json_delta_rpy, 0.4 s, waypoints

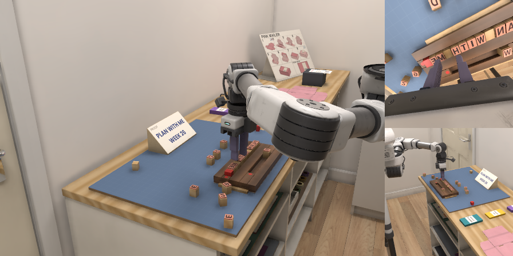R 587 40 76, 0 -1 -100, -25 -97 1, 31. Base. Camera 286 883 498, 44 -82 -36, -89 -46 -2

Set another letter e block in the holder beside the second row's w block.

{"arm": {"position": {"x": 26.8, "y": 64.1, "z": -0.8}, "rotation": {"roll": 0.3, "pitch": 0.2, "yaw": 43.4}}}
